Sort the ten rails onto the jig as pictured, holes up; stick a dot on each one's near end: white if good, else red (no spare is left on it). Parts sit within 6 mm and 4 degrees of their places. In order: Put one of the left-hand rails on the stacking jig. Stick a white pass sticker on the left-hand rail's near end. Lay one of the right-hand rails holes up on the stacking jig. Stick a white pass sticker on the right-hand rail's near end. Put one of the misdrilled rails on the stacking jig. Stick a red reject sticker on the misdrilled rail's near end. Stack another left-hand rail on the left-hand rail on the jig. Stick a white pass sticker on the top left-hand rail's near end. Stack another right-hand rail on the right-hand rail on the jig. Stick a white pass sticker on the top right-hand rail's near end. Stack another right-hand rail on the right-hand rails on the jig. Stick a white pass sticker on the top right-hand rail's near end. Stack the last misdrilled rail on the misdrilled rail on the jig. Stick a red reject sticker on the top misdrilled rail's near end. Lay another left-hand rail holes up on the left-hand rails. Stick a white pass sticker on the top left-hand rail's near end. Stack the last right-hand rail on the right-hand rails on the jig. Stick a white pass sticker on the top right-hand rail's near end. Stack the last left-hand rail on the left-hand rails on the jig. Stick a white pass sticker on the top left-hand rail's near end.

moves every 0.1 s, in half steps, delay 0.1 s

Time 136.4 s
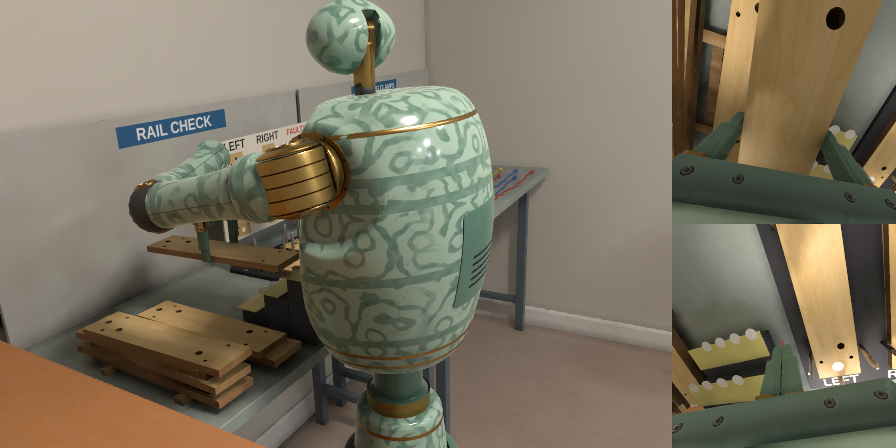C516 R470616623490599486561517577000e544551645 L426607574500600501547499588090e415559501

B495464497
B495462497
B495459497
B495457497
B494456497
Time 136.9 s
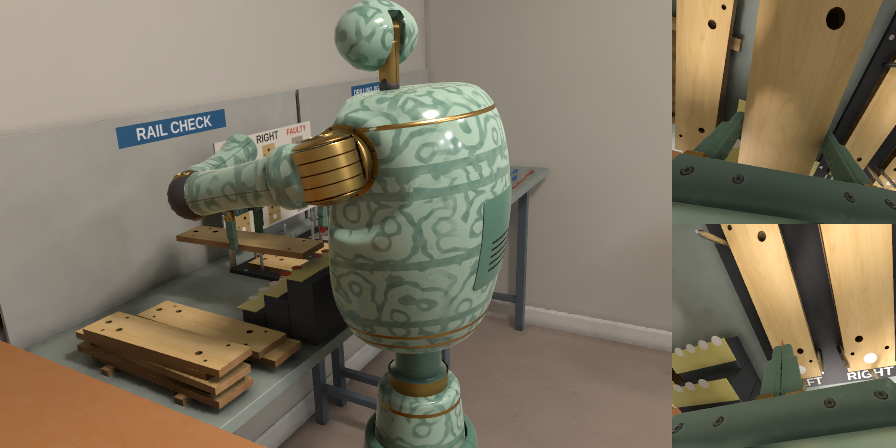C516 R484616640490599486562517577000e558551661 L440607592500600501548499588090e428559518

L502496499 B494454497
B494452496
B494451496
B494450496
B493450496
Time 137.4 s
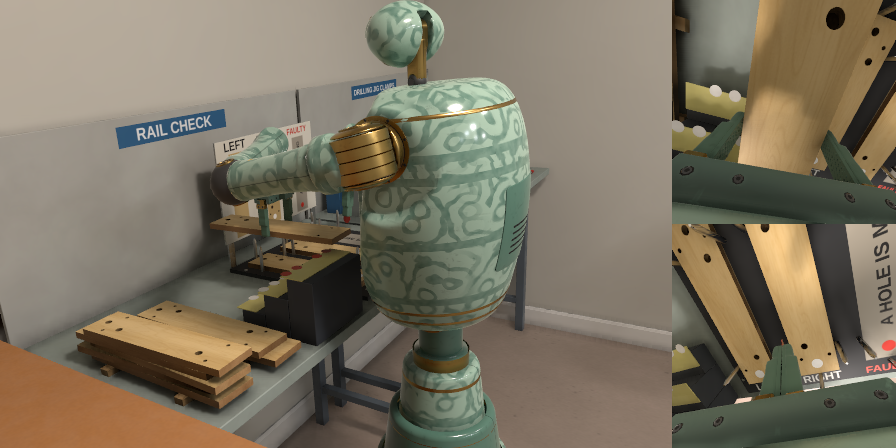C516 R501616662490599486563517576000e575551682 L456607615500600501550499587090e443559541

B493449496
B493449497
B494449497
B494449496
B494450496
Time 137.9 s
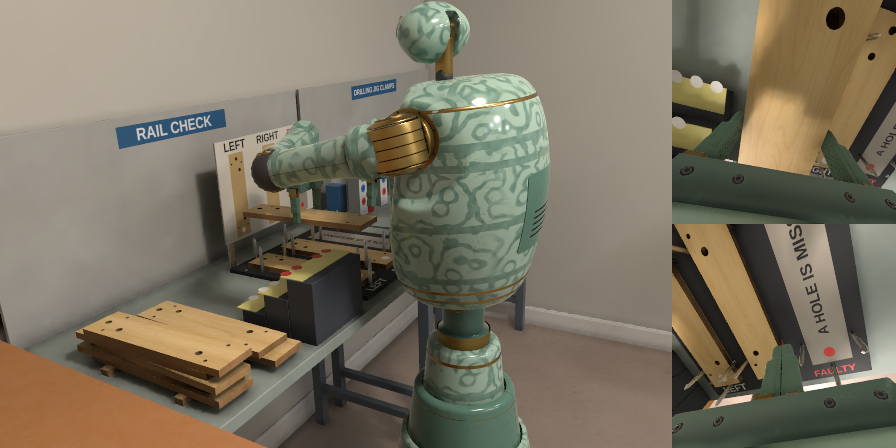C516 R522616688490599486564517575000e598551708 L476607641500600501551499586090e463559569

B493451496
B493452497
B494453497
B494454497
B494456496
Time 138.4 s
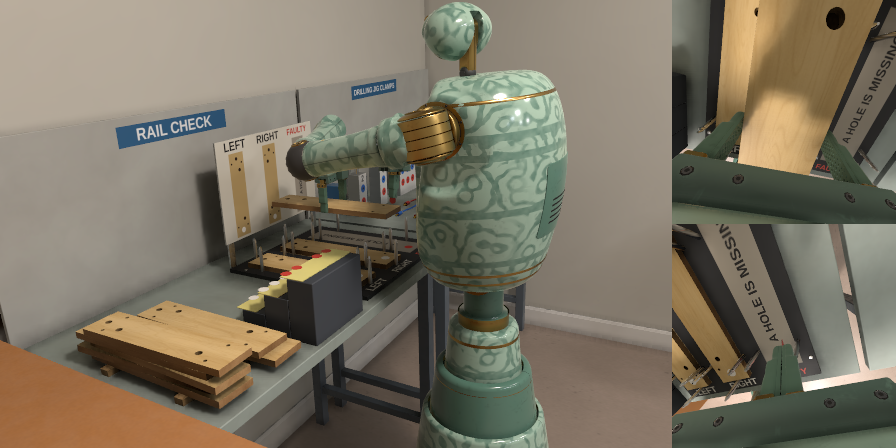C516 R539616707489599487565517574000e613551725 L492607661500600501552499585090e477559587

B495458497
B495460497
B495462497
B496465497
B496467498
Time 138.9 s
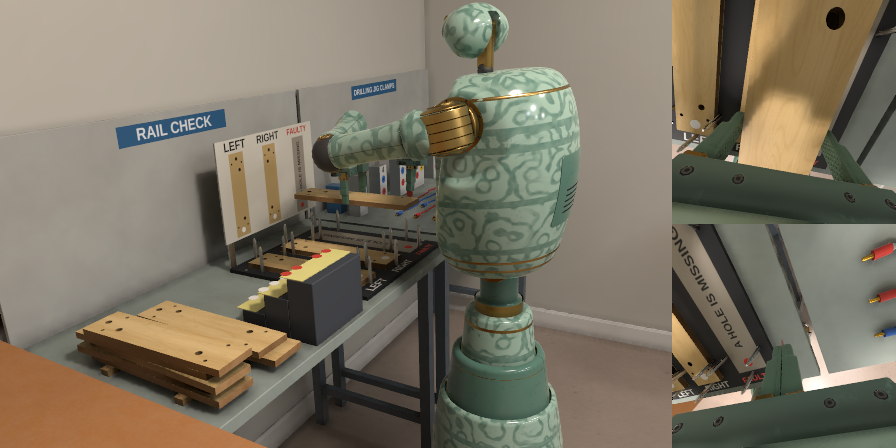C516 R554616725489599487566517573000e629551742 L507607680500600501553500585090e491559606

B496470498
B496473498
B497477498
B498480498
B498483499
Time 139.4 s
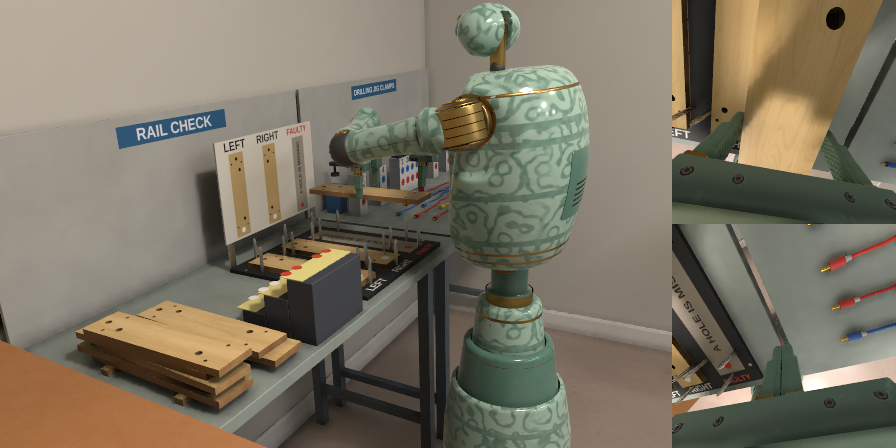C516 R565616737489599487566517573000e640551754 L517607692500600501554500584090e501559620

B498486499
B498489499
B499493499
B500496500
hold
